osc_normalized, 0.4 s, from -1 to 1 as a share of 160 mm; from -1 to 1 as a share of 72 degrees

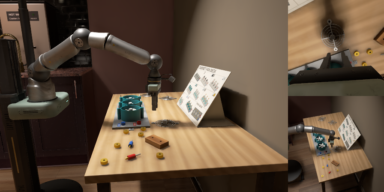R 679 -218 90, 0 0 -100, -29 -96 0, 34. Camera 559 -1179 374, 7 97 -23, 100 -7 -2

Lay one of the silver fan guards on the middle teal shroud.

[0.282, -0.034, -0.228, 0.003, 0.001, 0.064, 0.38]
